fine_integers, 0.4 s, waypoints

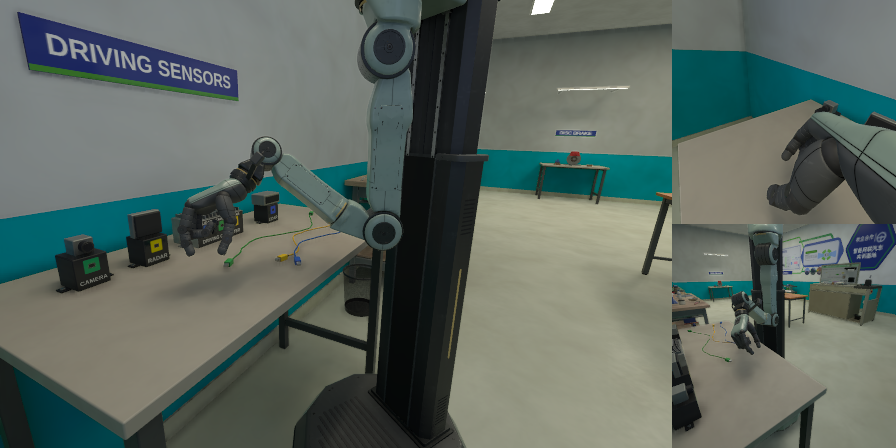R 479 -72 113, 20 45 -87, 92 -40 0, 27, tips 20 24 149, 19 88 150, 8 52 90, -13 49 80. Base. Camera 601 628 351, -52 -81 -26, -85 53 3
47935,-7242,11256,-23415,-15372,-6096,2696,1960,2403,14853,1946,8790,15002,798,5227,8961,-1345,4852,7987,0,0,0

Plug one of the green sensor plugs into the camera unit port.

40520,-20594,7323,-23565,-13359,-7924,2749,1973,2378,14854,1975,8819,15020,789,5232,8953,-1300,4843,7956,19,0,-1
